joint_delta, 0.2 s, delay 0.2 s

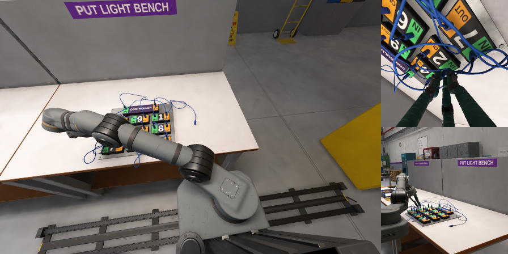R joints -46 -21 65 39 -49 80 -37, 498 581 66, 44 0 -90, -90 1 -44, 16. Torso joints 694. Base. Head -8 55. Camera 11 159 709, 57 -8 -82, -14 -99 0

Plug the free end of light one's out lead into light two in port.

R506495500506502493506490 B500500500 E499500
